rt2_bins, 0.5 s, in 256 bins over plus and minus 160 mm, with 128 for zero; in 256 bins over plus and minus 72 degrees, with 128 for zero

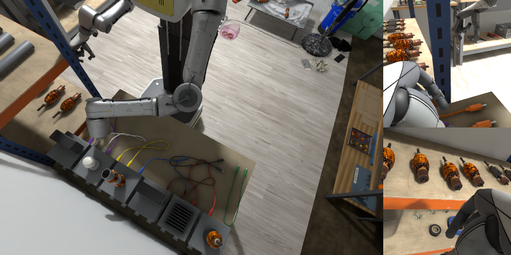R 327 -330 847, 12 17 -98, 82 -57 0, 13, tips 16 30 122, 18 72 124, 7 47 80, -11 44 71. L 504 -13 875, -54 1 -84, 3 100 0, 13, tips 16 -31 122, 18 -72 123, 7 -47 80, -11 -44 71. Base. Camera 739 484 1720, -38 -13 -92, -49 87 8

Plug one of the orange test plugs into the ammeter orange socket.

0 128 128 128 128 128 128 221 128 128 128 128 128 128 128 128 128 128 128 128 119 118 109 128 128 122 224 128 128 128 128 128 128 128 128 128 128 128 128 128 128 128
